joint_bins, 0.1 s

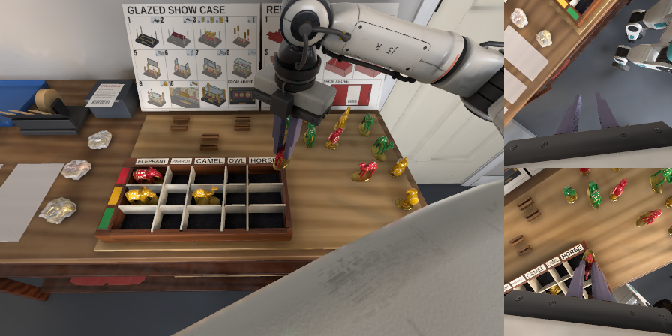R joints 72 52 -66 114 -96 104 120, 417 -238 138, 0 0 -100, -88 -48 0, 15. L joints 85 83 -61 122 103 -111 159, 329 381 241, 0 0 -100, -88 -48 0, 32. Torso joints 338. Base. Head -25 53. Camera 138 -32 519, 55 -26 -80, -42 -91 0

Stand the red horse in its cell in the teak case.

129 125 126 126 128 128 157 0 128 128 128 128 128 128 128 65 128 128 128 128 128 128
